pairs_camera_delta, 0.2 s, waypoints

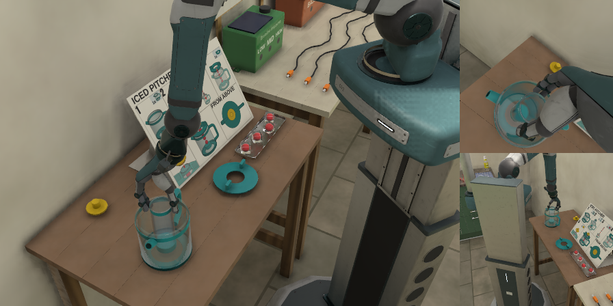R -162 124 1098, 20 91 37, -86 -2 51, 66, tips 15 6 125, 22 87 125, 4 88 125. Base. Camera 974, 0 -76 -65

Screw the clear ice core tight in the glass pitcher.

position x=+0 y=+2 z=-2 rotation rx=+8.7 ry=-18.1 rz=-18.5 grip=+1 thumb thumb_x=+0 thumb_y=+0 thumb_z=+0 index index_x=+0 index_y=+0 index_z=+0 middle middle_x=+0 middle_y=+0 middle_z=+0 | base forward=+0 left=+0 turn_left=+0.0
